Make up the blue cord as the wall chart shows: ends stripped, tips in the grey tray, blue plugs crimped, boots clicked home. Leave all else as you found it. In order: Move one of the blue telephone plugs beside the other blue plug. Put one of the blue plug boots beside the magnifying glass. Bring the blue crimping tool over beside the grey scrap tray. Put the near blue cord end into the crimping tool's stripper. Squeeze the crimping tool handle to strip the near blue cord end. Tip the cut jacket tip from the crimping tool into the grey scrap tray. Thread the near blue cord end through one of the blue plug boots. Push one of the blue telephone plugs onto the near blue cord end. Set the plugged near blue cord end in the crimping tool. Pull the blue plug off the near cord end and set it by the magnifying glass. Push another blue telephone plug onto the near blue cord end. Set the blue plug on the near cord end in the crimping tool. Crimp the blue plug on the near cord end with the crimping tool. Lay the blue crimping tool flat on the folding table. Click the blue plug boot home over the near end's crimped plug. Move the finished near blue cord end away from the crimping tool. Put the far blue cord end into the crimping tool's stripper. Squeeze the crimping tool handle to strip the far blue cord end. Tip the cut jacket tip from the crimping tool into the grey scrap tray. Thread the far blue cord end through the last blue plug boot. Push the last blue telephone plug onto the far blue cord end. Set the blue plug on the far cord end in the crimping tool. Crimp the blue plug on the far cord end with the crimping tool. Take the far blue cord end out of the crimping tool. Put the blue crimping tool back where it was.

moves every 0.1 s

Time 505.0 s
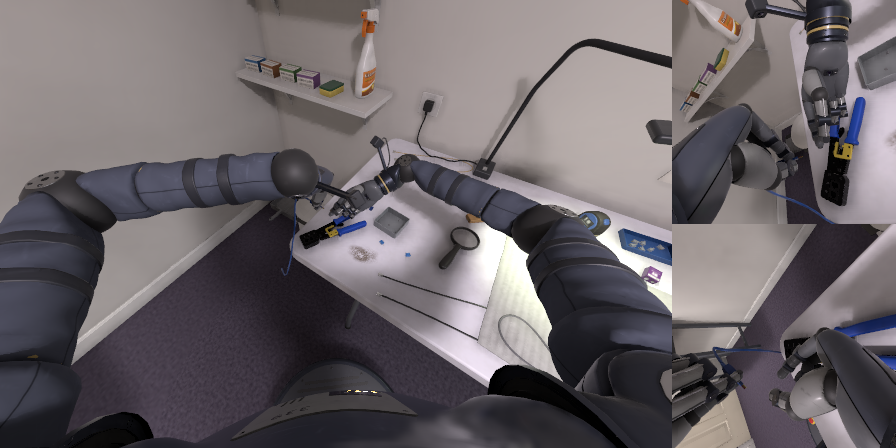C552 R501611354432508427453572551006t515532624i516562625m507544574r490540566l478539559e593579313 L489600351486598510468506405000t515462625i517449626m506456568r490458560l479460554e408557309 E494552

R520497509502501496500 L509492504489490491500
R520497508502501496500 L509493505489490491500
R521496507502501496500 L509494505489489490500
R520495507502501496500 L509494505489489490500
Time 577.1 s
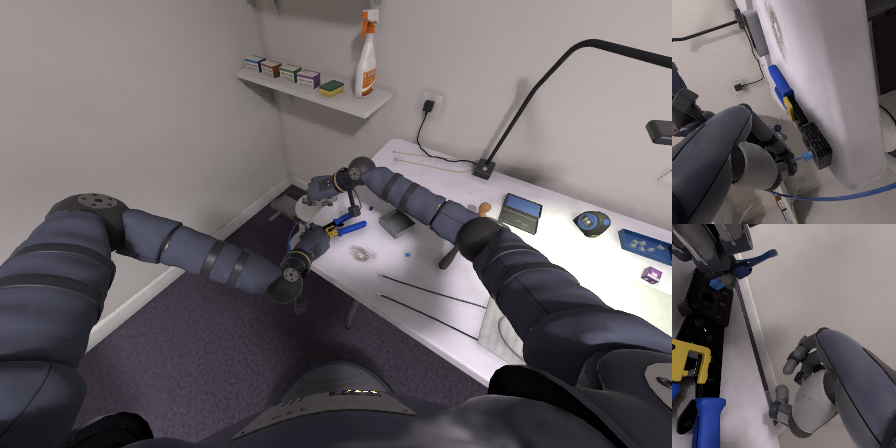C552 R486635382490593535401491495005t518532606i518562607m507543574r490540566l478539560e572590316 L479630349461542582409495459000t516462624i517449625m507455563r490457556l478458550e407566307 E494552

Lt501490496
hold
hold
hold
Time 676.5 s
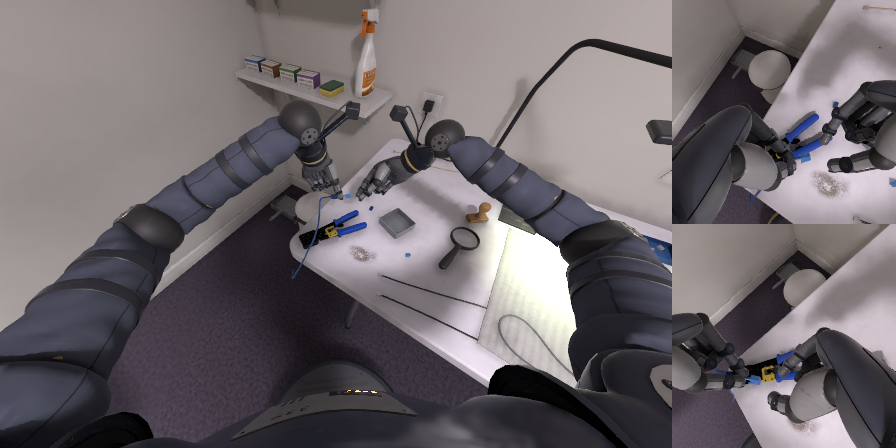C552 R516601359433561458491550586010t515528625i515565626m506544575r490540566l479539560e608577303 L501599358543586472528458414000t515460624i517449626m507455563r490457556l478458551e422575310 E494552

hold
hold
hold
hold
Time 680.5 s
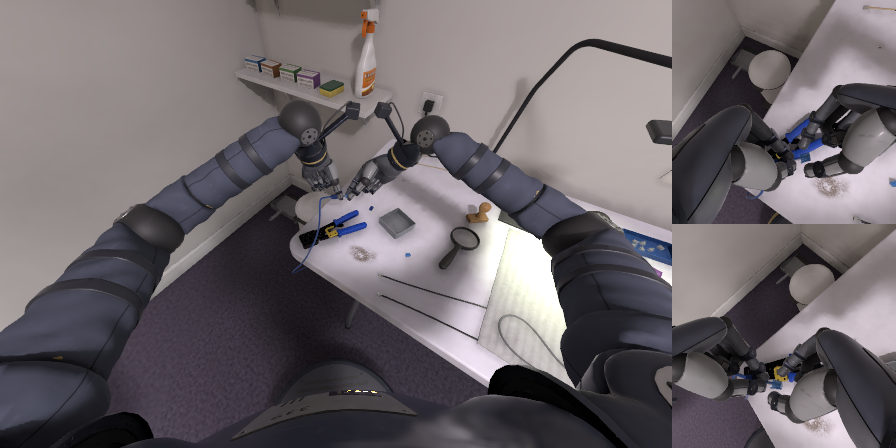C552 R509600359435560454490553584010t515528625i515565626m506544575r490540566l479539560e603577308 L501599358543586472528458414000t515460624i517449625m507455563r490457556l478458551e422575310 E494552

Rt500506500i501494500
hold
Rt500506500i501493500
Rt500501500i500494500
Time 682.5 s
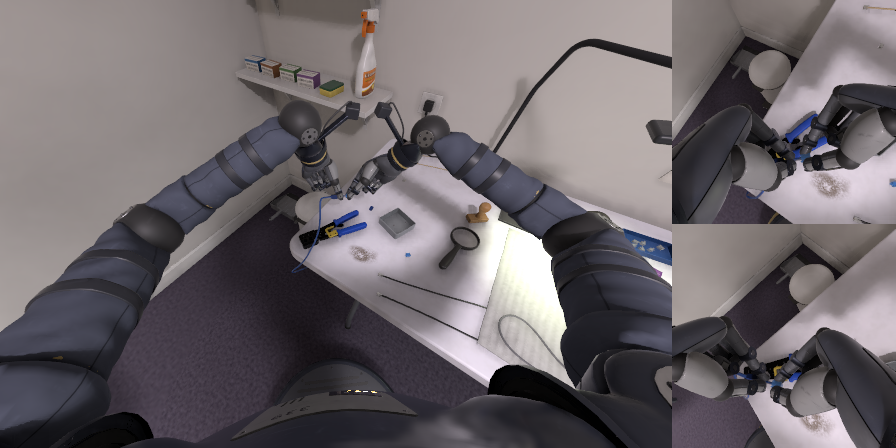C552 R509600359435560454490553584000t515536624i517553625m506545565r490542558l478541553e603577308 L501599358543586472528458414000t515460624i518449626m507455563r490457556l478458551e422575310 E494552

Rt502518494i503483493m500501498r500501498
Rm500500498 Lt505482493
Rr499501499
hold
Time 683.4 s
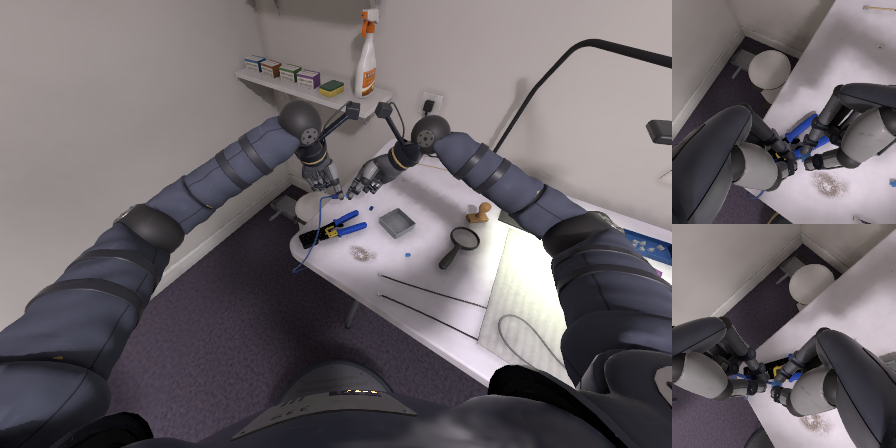C552 R509600359435560454490553584000t514536624i517553626m506545563r490543556l478542551e603577308 L501599358543586472528458414000t516461624i518449626m507455563r490457556l478458551e422575310 E494552

hold
hold
hold
R501500500
R502500500
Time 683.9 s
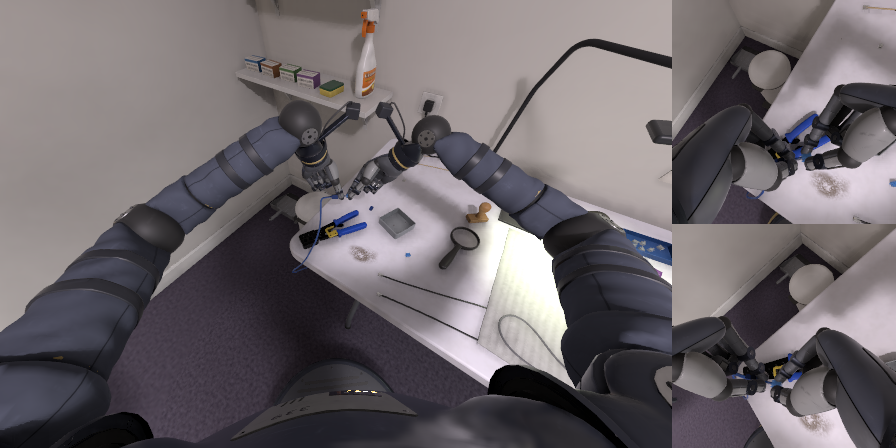C552 R510600359435560454490553584000t515536624i517553626m506545563r490543556l478542551e603577307 L502599358543586472528458414000t517461624i518449626m507455563r490457556l478458551e422575310 E494552

R502499500
R502499500t504517494
hold
hold
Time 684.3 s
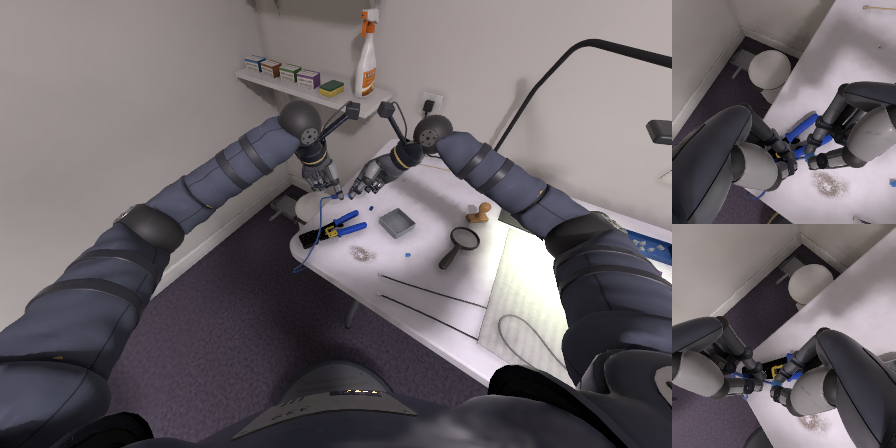C552 R510599359435560454490553584000t515536625i517553626m506545563r490543556l478542551e603577307 L501599358543586472528458414000t516461624i518449626m507455563r490457556l478458551e422575310 E494552

hold
hold
R500500500
hold
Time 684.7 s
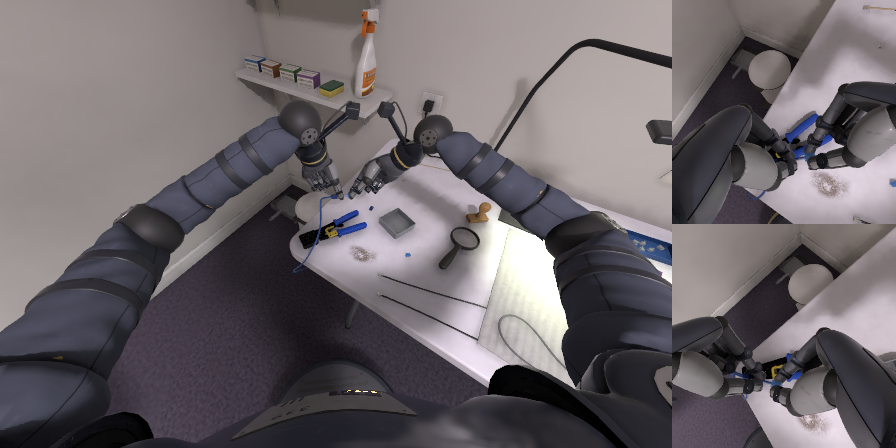C552 R511599359435560454490553584000t516536625i517553626m506545563r490543556l478542551e603577307 L501599358543586472528458414000t516461624i518449626m507455563r490457556l478458551e422575310 E494552

R499500500
R498500500
R497500500
R497500499
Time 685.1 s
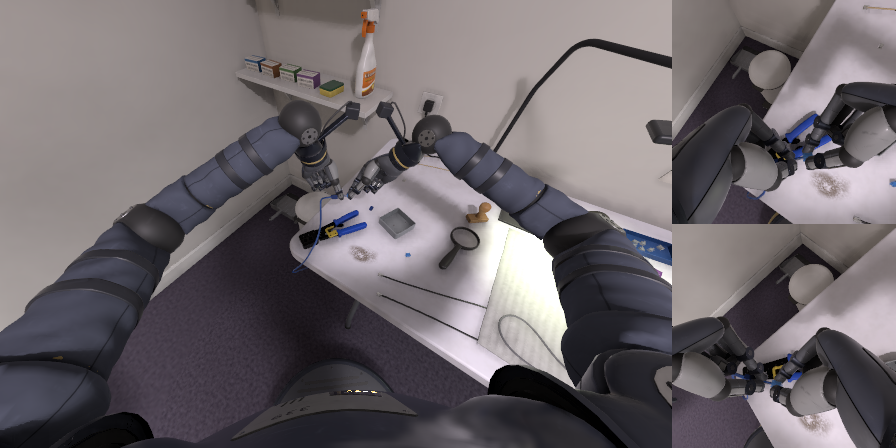C552 R510599359435560454490553584000t516536625i517553626m506545563r490543556l478542551e603577307 L501599358543586472528458414000t516461624i518449626m507455563r490457556l478458551e422575310 E494552

R497500499
hold
R498500500
R497500500
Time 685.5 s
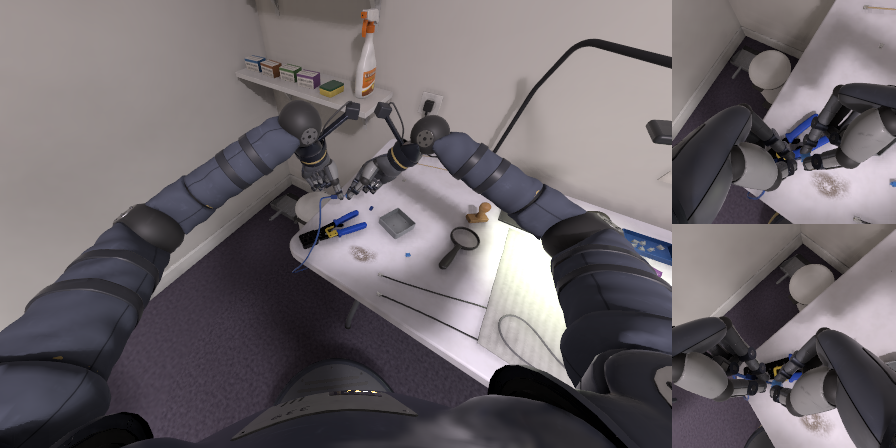C552 R509600359435560454490553584000t515536625i517553626m506545563r490543556l478542551e603577308 L501599358543586472528458414000t516460624i518449626m507455563r490457556l478458551e422575310 E494552

hold
R498499499
R498499499
hold
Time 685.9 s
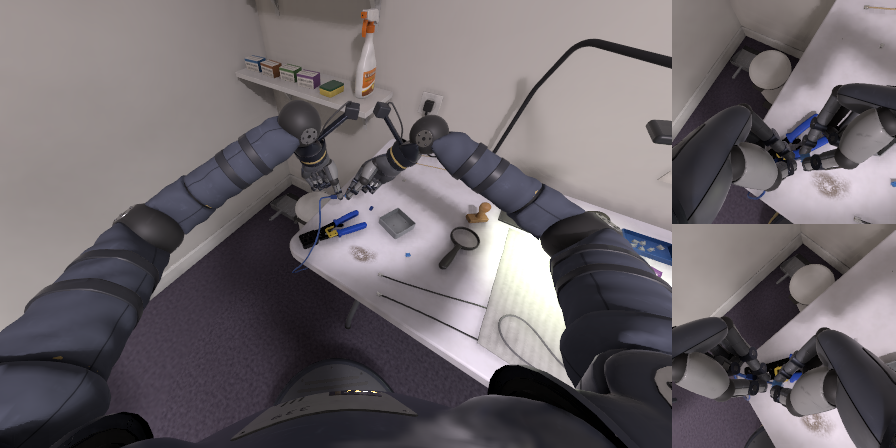C552 R508599359435560454490553584000t515536625i517553626m506545563r490543556l478542551e602577308 L501599358543586472528458414000t516460624i518449626m507455563r490457556l478458551e422575310 E494552

hold
R500500500t502509497i502491497
Rt501500500i500499500
Rt500498500i500501500
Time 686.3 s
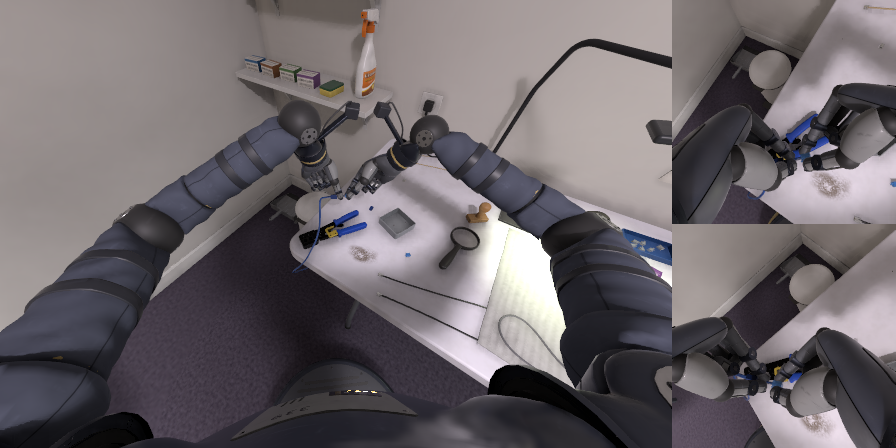C552 R509599359435560454490553584000t515535625i517554626m506545563r490543556l478542551e602577308 L501599358543586472528458414000t516460624i518449626m507455563r490457556l478458551e422575310 E494552

R500500499t500498500i499502500
Rt500497500i499504500
Rt501494499i499510499m500500502r500499502l500499501
Rt501493499i499510499m500497504r500498504l500498504
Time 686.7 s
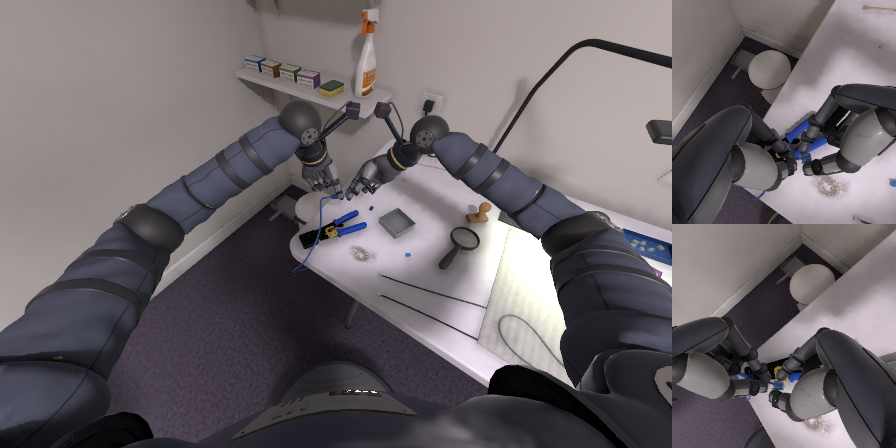C552 R509599359435560454490553584007t515530624i516560625m506544564r490542558l478541552e602577308 L502599358543586472528458414000t516460624i518449626m507455563r490457556l478458551e422575310 E494552

R501500500t500496500m500499506r500499503l500499503
R505500501t500500501m500500504r501497504l501498503
R511500502t500501500m500500503r500499505l501498503
R518500502m500500502l501499503
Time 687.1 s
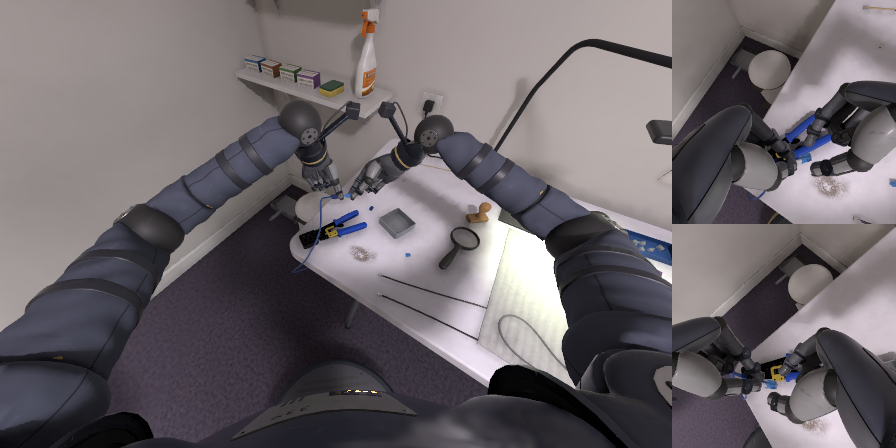C552 R512599359434560454490553584011t515528624i515566625m506543569r490539564l479538557e604577307 L502599358543586472528458414000t516460624i518449626m507455563r490457556l478458551e422575310 E494552

R520500502m500500502r500501503
R513500501m500500502l500500501
Rm500500502l500500501
Rm500500502r500500501l500500501
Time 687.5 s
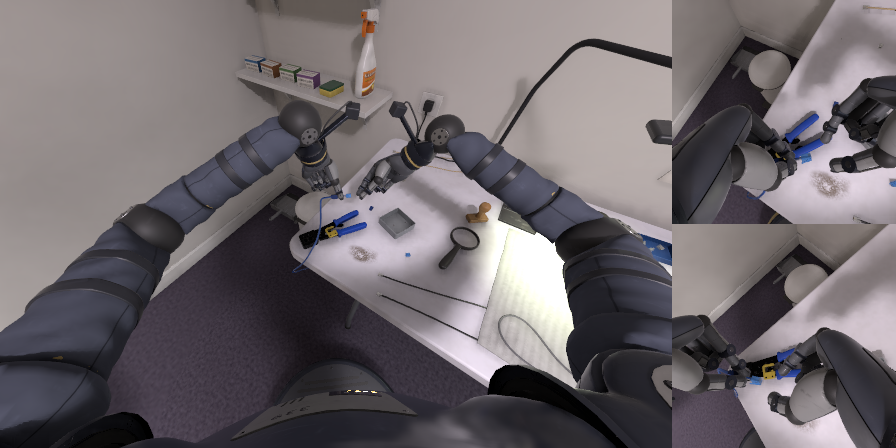C552 R516600360434560454490553584011t515528624i515566625m507543572r490540566l478538559e607576305 L501599358543586472528458414000t516460624i518449626m507455563r490457556l478458551e422575310 E494552

Rm500500502
R501499500501499500500 L499500499501501501500
R505498501506496500500m500501502 L496500498504504505500
R509498504511493499500 L494500496507508509500
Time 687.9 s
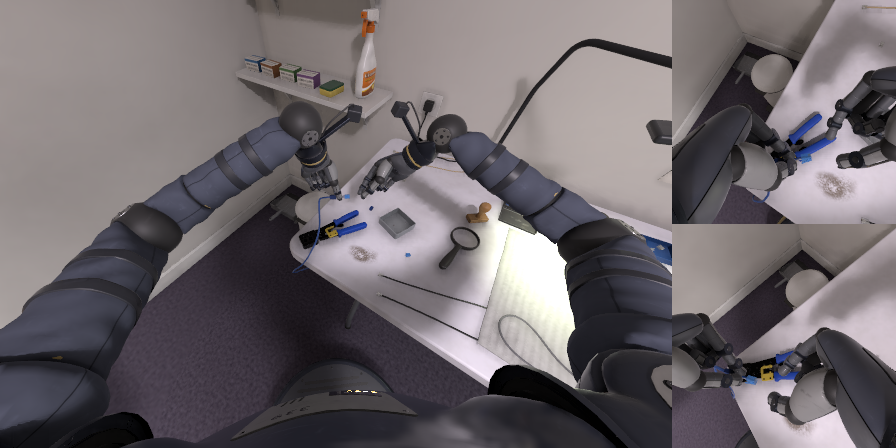C552 R518599360437563455487548587011t515528624i515566625m507543574r490540566l478539559e607576304 L500599357538589474526463411000t516460624i518449626m507455563r490457556l478458551e421574310 E494552

R508498508512491498500e503495499 L493501495509510510500
R504498511511490498500 L492501495509511510500
R498500513510489497500 L492502496509511510500
R494503513510489497500 L492502496509511510500
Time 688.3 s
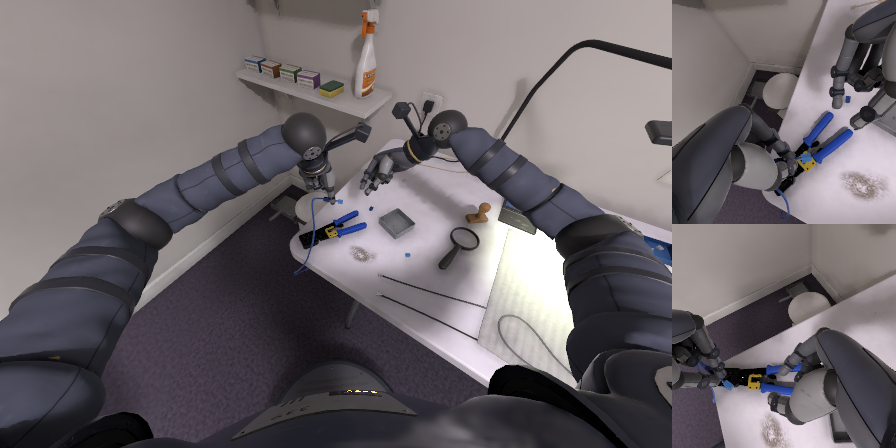C552 R519600365446573457474534590011t515528624i515566625m507544574r490540566l478539559e606575305 L496600356520596482515479403000t516460624i518449626m507455563r490457556l478458551e418572310 E494552

R492504512509490497500 L492502495508510510500
R491505511509490497500 L492502495508510510500e491493499
R490505510510489498500 L493503495509511510500e491492499
R490506510510489498500 L493503495509510510500
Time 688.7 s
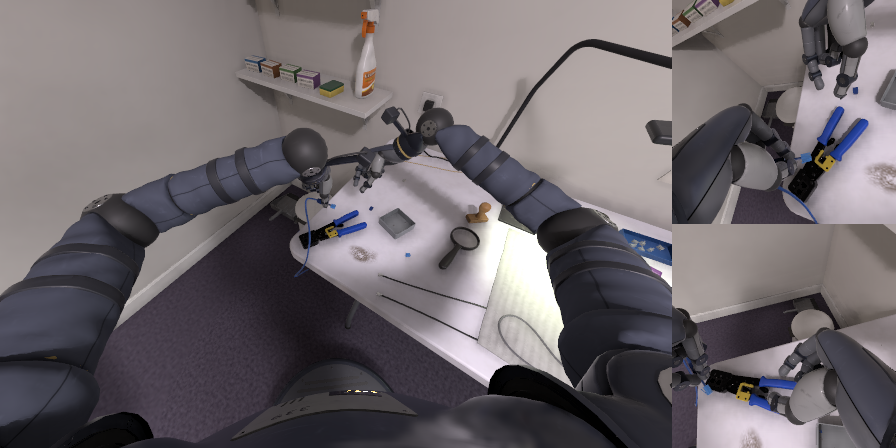C552 R516602370456580460460522589011t515528624i515566625m507544574r490540566l478539559e601576309 L492602354503600494502494400000t516460624i518449626m507455563r490457556l478458551e415569310 E494552

R490506509510490497500 L493503495508510509500
R489507508510490497500 L493504495508511510500t505482493
R489507508510490498500 L493504495509511510500
R490507508509490498500 L493505495509510510500
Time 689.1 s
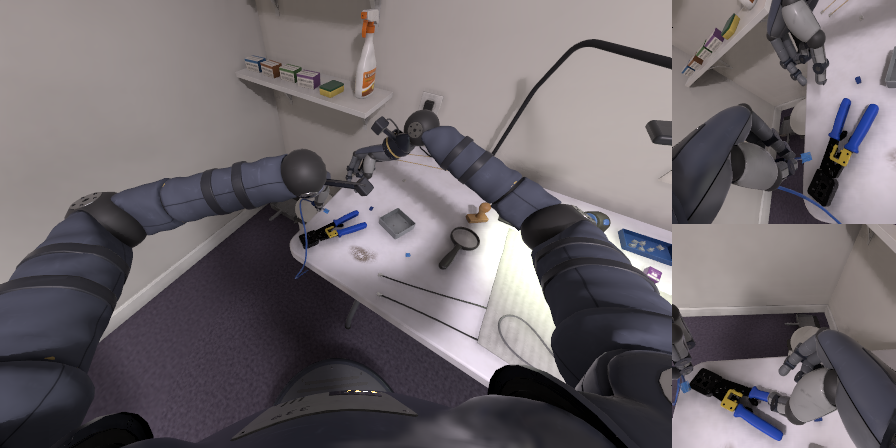C552 R511605374465587466447511584011t515528624i515566625m507544574r490540566l478539559e596577312 L489603352488599508486506401000t517461624i518449626m507455563r490457556l478458551e412567309 E494552

R489507507509490497500 L493506495509510510500
R489507507510490497500 L493506495509510510500
R489508506510489498500 L493506495508510510500
R489508506510489498500 L494507495508511510500
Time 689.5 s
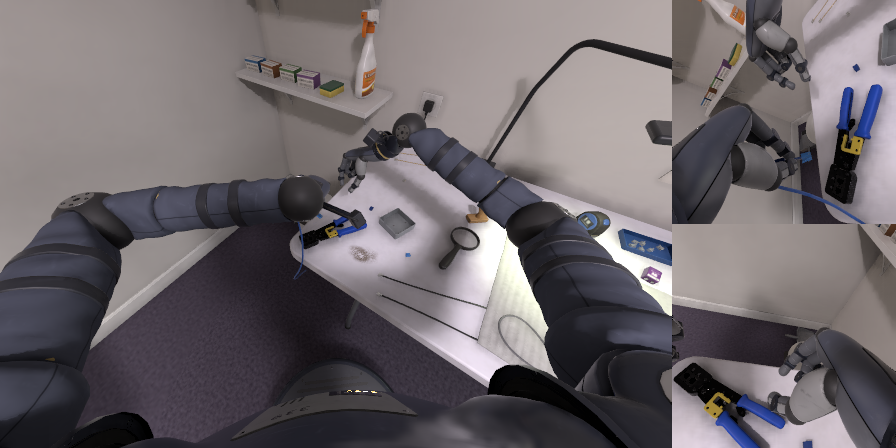C552 R507609378473593474434502575011t515528624i515566625m507544574r490540566l478539559e591578315 L485606351476594523469515406000t517461624i518449626m507455563r490457556l478458551e409566308 E494552

R489509505509490497500 L494508495509511509500
R489509505509490497500 L494508495509510509500
R489509505510489498500 L494508495508510510500e494496498
R489509504510489498500 L494509496508510510500e494495498
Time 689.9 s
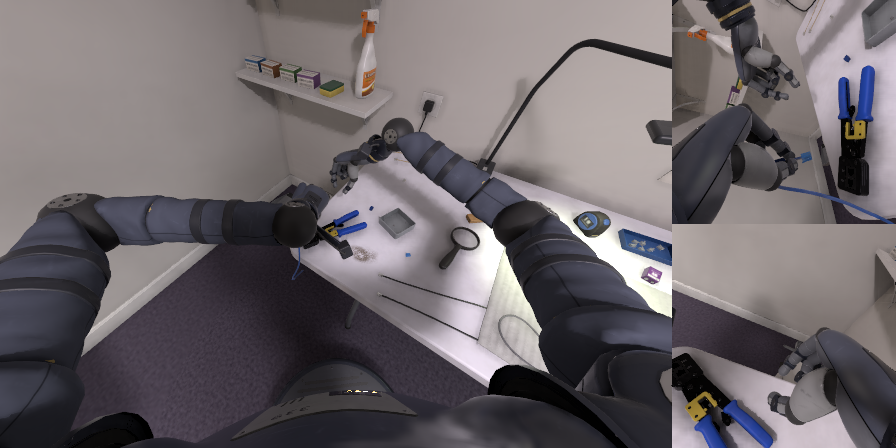C552 R502613380480597484423495563011t515528624i515566625m507544574r490540566l478539559e586579316 L482609349467586540452521415000t517461624i518449626m507455563r490457556l478458551e406565306 E494552

R489509503510490497500 L495510496509510510500
R489510503510490497500 L496510496509511510500
R489510503509490498500 L496510496508511510500
R490510503509490498500 L496510497509510510500
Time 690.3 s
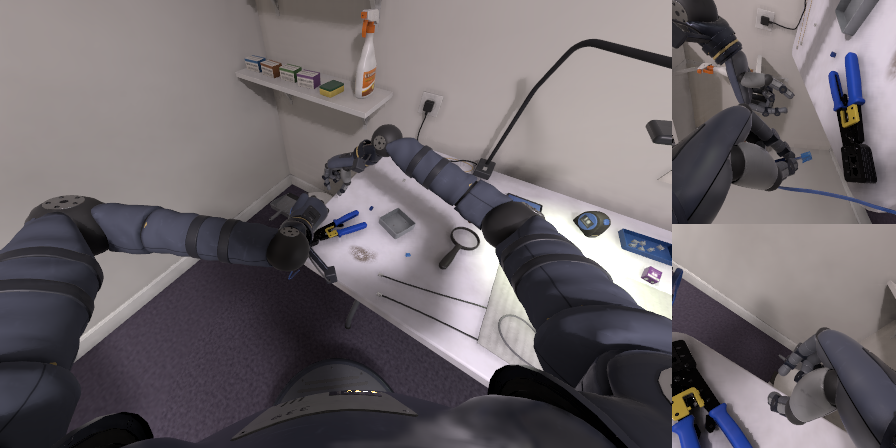C552 R498617382486599495414490550011t515528624i515566625m507544574r490540566l478539559e582581317 L480613348463574556436523427000t517461624i518449626m507455563r490457556l478458551e403565305 E494552

R490511502510489497500 L497511497509510510500
R490511501510489497500 L497512497508511510500
R490511501509490498500 L497511497508511509500
R490512500509490498500 L497511497509510509500
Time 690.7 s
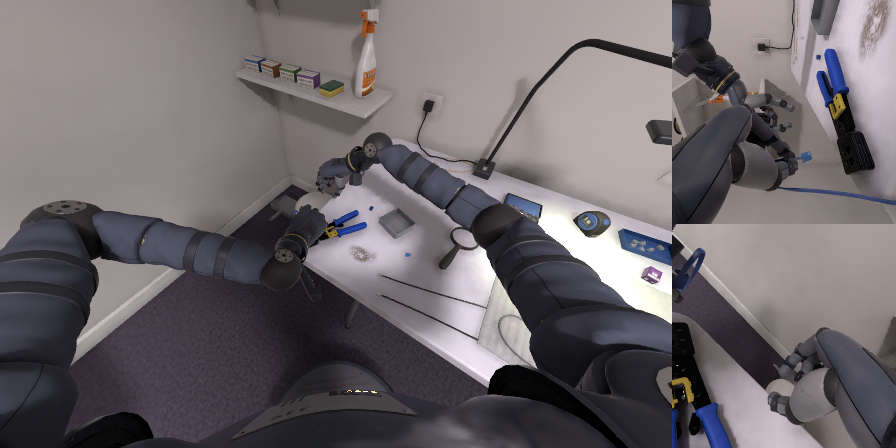C552 R494623383489599508407487533011t515528624i515566625m507544574r490540566l478539559e578583318 L479617348463560571422521441000t517461624i518449626m507455563r490457556l478458551e401566303 E494552

R490512500510489497500 L498512498509510510500e499501499
R490512499510489497500 L498512498509510510500e500499500
R491512499509490498500 L499512498509511510500
R492513498509490498500 L499513499508510509500
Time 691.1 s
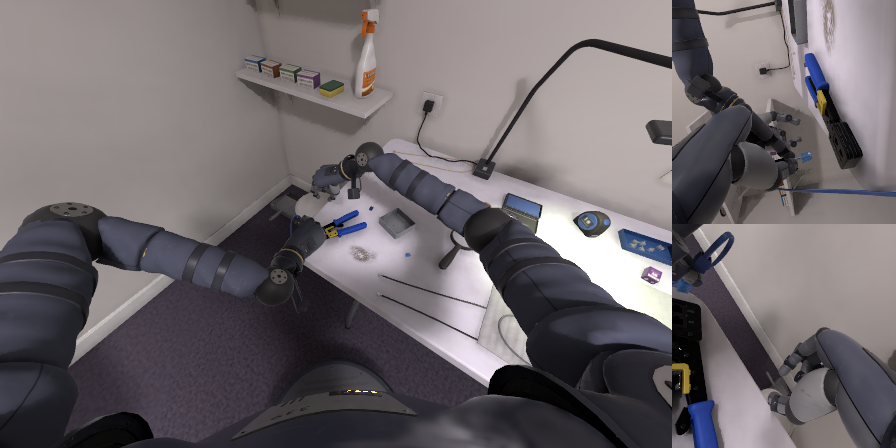C552 R490628384491598520402488516011t515528624i515566625m507544574r490540566l478539559e575585318 L478622347467544584411516457000t517461624i518449626m507455563r490457556l478458551e401567303 E494552

R491513497510489497500 L499516500504505505500
R492513497510489497500e497503499 L500518500
R493512497509490498500 L500516500
R494511496508491498500 L500512500500501500500
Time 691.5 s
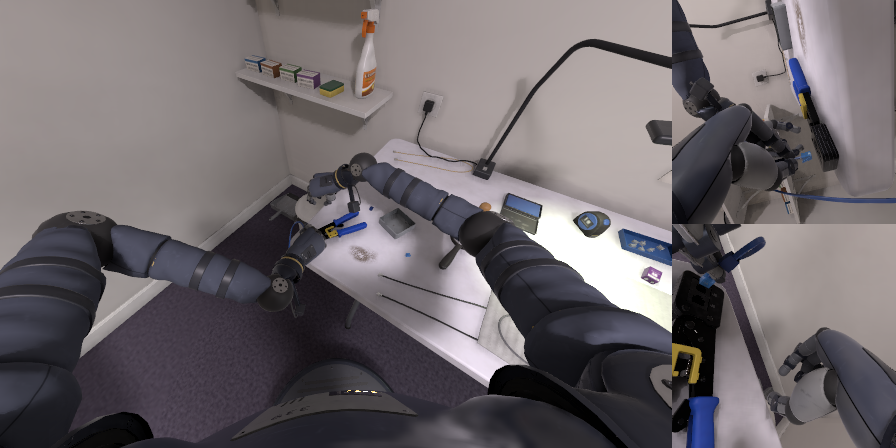C552 R486633383491594533400491499011t515528624i515566625m507544574r490540566l478539559e573587317 L478629348468541585410514460000t517461624i518449626m507455563r490457556l478458551e401571302 E494552

R496507497505494499500 L500508499
L500503499500500500500
L500501500
hold
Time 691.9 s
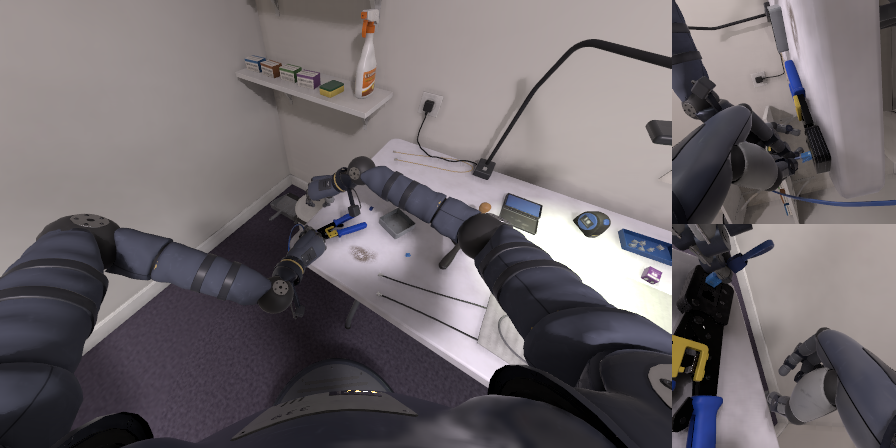C552 R485635382490593535401491495011t515528624i515566625m507544574r490540566l478539559e572588317 L478631348469541586409514460000t517461624i518449626m507455563r490457556l478458551e401572302 E494552

hold
hold
hold
hold
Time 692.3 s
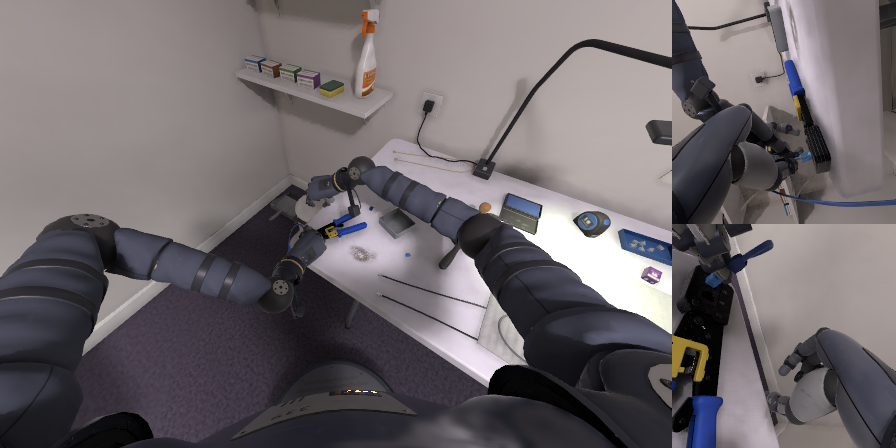C552 R485635382490593535401491495011t515528624i515566625m507544574r490540566l478539559e573588317 L478631348469541586409514460000t517461624i518449626m507455563r490457556l478458551e402572302 E494552

Lt503482493
hold
hold
hold
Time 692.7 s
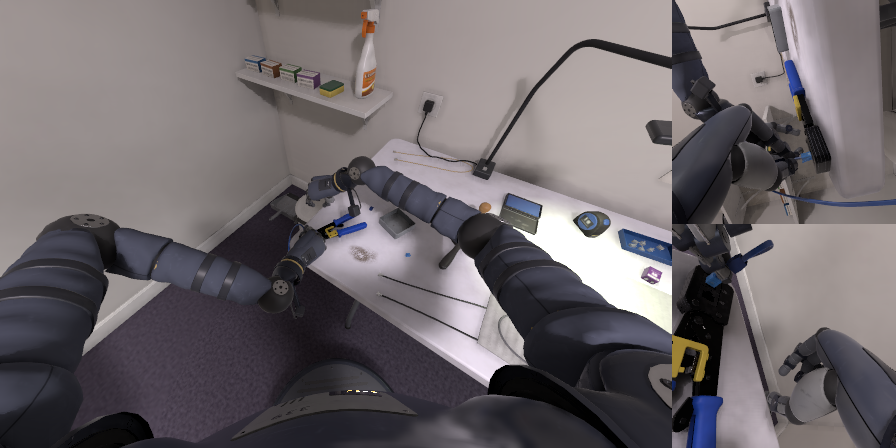C552 R485635382490593535401491495011t515528624i515566625m507544574r490540566l478539559e573588317 L478631348469541586409514460000t517461624i518449626m507455563r490457556l478458551e402572302 E494552

hold
hold
hold
hold
